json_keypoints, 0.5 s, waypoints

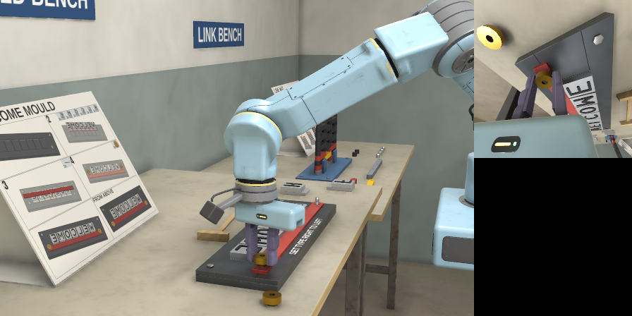R 441 470 45, 0 0 -100, 97 -24 0, 25. Camera 147 1358 383, 34 -92 -19, -94 -34 0
{"arm": {"points": [441.2, 469.3, 165.5, 419.5, 475.1, 45.4, 463.3, 464.5, 45.5]}}

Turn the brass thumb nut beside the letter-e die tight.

{"arm": {"points": [431.1, 461.9, 163.5, 427.5, 479.2, 43.5, 435.3, 444.8, 43.5]}}
